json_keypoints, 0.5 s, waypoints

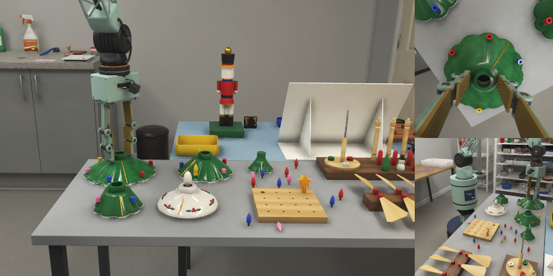R 715 266 78, 0 -1 -100, -100 4 0, 64. Base. Camera -134 -677 513, 78 55 -30, 58 -81 1
{"arm": {"points": [715.2, 266.1, 198.3, 757.3, 263.7, 78.3, 673.4, 267.4, 78.2]}, "base": [0.0, 0.0, 0.000]}

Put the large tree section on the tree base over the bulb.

{"arm": {"points": [715.0, 266.1, 198.1, 742.4, 264.4, 78.2, 688.2, 266.7, 78.0]}}
